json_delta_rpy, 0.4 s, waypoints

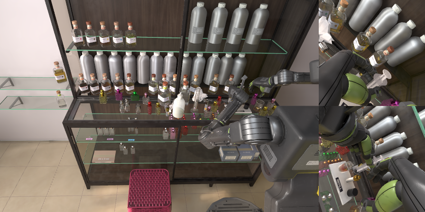R 507 -34 212, 24 -18 -95, 82 57 9, 40, tips 15 19 124, 24 74 126, 6 75 125, -10 40 66, -22 39 60. L 590 23 182, 53 -78 -34, -75 -62 25, 15, tips 15 -31 125, 24 -60 126, 7 -60 125, -10 -43 56, -22 -41 51. Base. Camera -468 614 913, 77 -5 -64, -4 -100 3

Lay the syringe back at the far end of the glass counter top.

{"right": {"position": {"x": -26.0, "y": -21.5, "z": -11.8}, "rotation": {"roll": -9.2, "pitch": -2.0, "yaw": 26.7}, "thumb": {"thumb_x": 0.1, "thumb_y": 0.5, "thumb_z": 0.4}, "index": {"index_x": 0.2, "index_y": -0.5, "index_z": -0.1}, "middle": {"middle_x": 0.0, "middle_y": 0.1, "middle_z": 0.0}, "ring": {"ring_x": -0.1, "ring_y": -0.1, "ring_z": 0.0}, "little": {"little_x": 0.3, "little_y": -0.2, "little_z": -0.8}}, "left": {"position": {"x": -19.2, "y": -30.1, "z": -7.2}, "rotation": {"roll": -11.8, "pitch": 18.9, "yaw": -19.9}, "grip": 0.00, "thumb": {"thumb_x": 3.4, "thumb_y": -23.9, "thumb_z": -8.2}, "index": {"index_x": -2.1, "index_y": 12.2, "index_z": -4.2}, "middle": {"middle_x": -1.0, "middle_y": 8.0, "middle_z": -3.0}, "ring": {"ring_x": -0.2, "ring_y": 0.2, "ring_z": -0.2}, "little": {"little_x": 0.4, "little_y": 0.0, "little_z": -0.1}}, "base": {"forward": -0.1, "left": 0.2, "turn_left": 0.0}}
